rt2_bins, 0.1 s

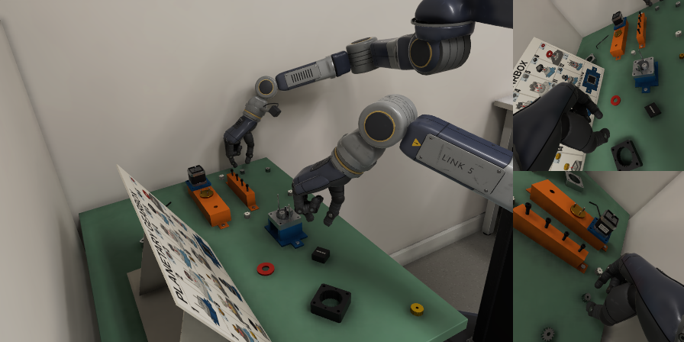R 442 -590 42, 0 0 -100, 100 0 0, 14, tips 15 26 124, 15 67 126, 7 44 75, -10 40 66, -21 39 59. L 508 -59 171, 0 0 -100, -58 82 0, 8, tips 15 -30 124, 15 -64 125, 6 -43 74, -10 -40 65, -22 -39 60. Base. Camera 846 462 607, -35 -81 -47, -90 44 -9

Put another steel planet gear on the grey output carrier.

0 128 127 128 128 128 128 218 128 128 128 128 128 128 128 128 128 128 128 128 128 128 128 128 128 128 128 128 128 232 128 128 128 128 128 128 128 128 128 128 128 128 128 128 128 128 128 128
